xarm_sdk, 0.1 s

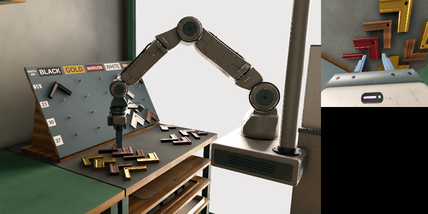R 527 320 55, 0 0 -100, -73 68 0, 44. Camera -277 1203 449, 55 -81 -20, -82 -57 1
arm.set_servo_cartesian([526.5, 319.7, 54.7, 179.9, 0.3, -133.2])
arm.set_gripper_position(339)

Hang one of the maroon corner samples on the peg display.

arm.set_servo_cartesian([525.7, 319.8, 50.5, 179.6, -0.1, -133.2])
